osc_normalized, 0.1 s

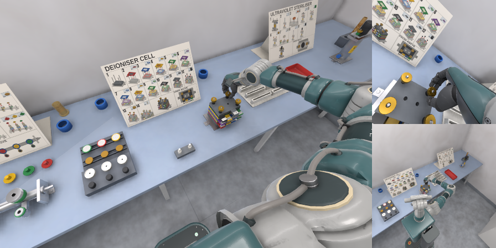R 545 -480 132, 1 -1 -100, 100 -7 1, 22, tips 15 28 124, 24 64 125, 6 65 125, -10 40 66, -22 39 60. Base. Head -27 55. Camera 117 -39 714, 51 -26 -82, -45 -89 0

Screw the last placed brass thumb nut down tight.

[-0.003, 0.003, 0.000, 0.003, 0.000, -0.041, 0.64, 0.000, -0.025, 0.001, 0.000, 0.000, 0.000, 0.000, -0.006, 0.000, 0.000, 0.000, 0.000, 0.000, 0.000, 0.000, 0.000, 0.000, 0.000, 0.000, 0.000]
